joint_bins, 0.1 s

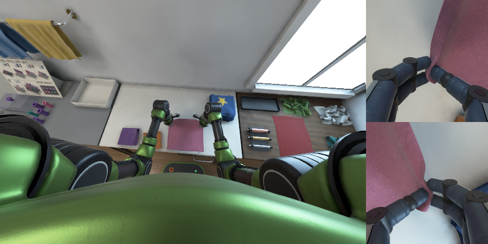R joints -10 0 96 17 -110 27, 481 -117 855, 38 7 -92, 89 -28 35, 0, tips 0 -6 141, 12 9 145, -12 8 145. L joints -11 1 95 17 -110 26, 482 113 853, 38 -8 -92, -90 -27 -35, 0, tips 0 11 145, 12 -3 147, -12 -3 146. Torso joints 718. Base. Head 3 66. Camera 93 3 1700, 41 2 -91, 5 -100 0

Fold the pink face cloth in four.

127 120 137 126 133 125 0 128 128 128 128 128 128 128 128 128 127 120 137 127 133 125 0 128 128 128 128 128 128 128 128 128 128 128 128 128 128 128
